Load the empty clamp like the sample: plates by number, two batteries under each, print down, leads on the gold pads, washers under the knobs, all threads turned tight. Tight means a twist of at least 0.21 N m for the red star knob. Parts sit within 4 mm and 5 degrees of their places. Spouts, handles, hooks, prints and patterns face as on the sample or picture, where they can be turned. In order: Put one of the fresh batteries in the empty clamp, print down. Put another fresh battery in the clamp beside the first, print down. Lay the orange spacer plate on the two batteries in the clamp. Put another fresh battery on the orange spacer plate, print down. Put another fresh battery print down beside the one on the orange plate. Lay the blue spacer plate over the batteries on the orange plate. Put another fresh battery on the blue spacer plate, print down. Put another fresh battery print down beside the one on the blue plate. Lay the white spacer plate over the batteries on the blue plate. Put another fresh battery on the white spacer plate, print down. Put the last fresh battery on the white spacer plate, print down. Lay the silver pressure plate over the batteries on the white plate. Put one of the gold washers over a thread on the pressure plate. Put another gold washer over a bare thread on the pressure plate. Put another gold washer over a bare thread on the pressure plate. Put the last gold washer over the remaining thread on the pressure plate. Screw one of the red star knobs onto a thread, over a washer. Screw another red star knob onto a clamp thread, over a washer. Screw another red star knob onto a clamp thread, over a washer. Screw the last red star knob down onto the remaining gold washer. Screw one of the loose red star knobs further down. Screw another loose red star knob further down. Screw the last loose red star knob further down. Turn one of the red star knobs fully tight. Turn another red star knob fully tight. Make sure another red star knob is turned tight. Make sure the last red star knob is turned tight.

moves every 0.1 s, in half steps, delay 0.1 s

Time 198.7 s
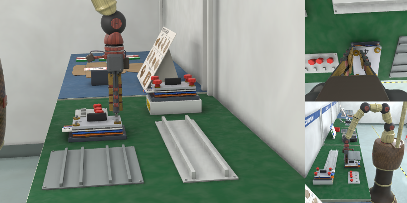C512 R470590669499600500512500401021e421431653

R498506498
R498506498
hold
hold
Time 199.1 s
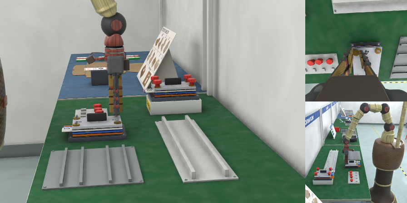C512 R471592669499600500512500401021e422432654

hold
hold
hold
R498504498
R498510498
